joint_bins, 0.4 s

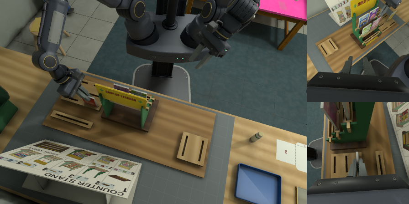R joints 37 31 11 86 5 61 74, 484 -354 96, 12 47 -87, 97 -26 0, 5. L joints 13 3 34 111 1 46 -40, 410 71 274, 30 -47 -83, -84 -54 0, 31. Torso joints 474. Base. Camera 914 -93 874, -48 2 -88, -4 100 5

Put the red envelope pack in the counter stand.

126 122 128 126 129 135 131 0 128 128 128 128 128 128 128 72 128 128 128 128
